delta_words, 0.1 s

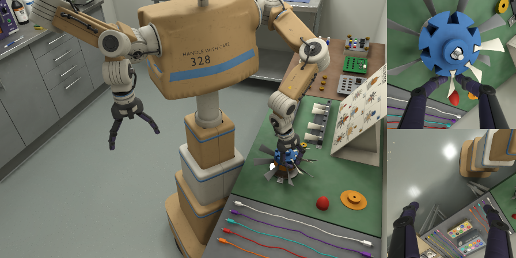R -233 642 756, 0 100 0, 90 0 43, 126, tips 0 -74 146, 0 74 147. L 327 938 891, 29 96 -6, 90 -25 37, 14, tips 0 16 146, 0 -15 146. Base. Camera 1809, -5 63 77, 100 8 0

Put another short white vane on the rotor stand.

R right 0 tipaway 0 L up 1 open 1t500500500i500499500 B500500500
